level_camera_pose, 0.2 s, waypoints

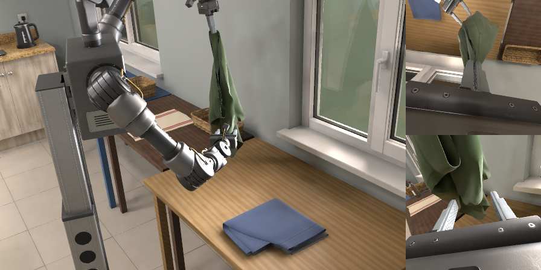R 42 824 1749, 20 3 98, 98 1 -20, 64. L 12 401 1870, 16 98 -7, -38 13 91, 3. Base. Camera 1836, -3 43 90, 100 8 0
R511706687520503598598501480064 L503600717516598493462513591003 B500500500

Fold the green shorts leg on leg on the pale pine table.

R511705692520503598598500480064 L503600718516598493462513591000
